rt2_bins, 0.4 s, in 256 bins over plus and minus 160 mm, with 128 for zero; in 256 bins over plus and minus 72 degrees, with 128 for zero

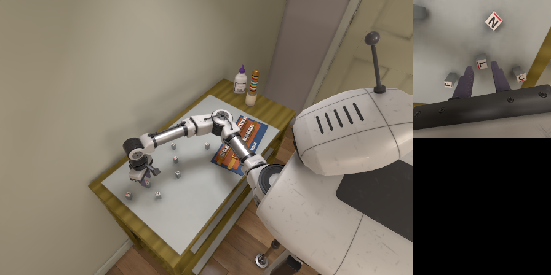R 722 179 69, 0 0 -100, -37 93 0, 33. Base. Camera 198 423 967, 40 -51 -76, -78 -63 1

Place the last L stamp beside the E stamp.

0 129 127 114 128 128 128 177 128 128 128
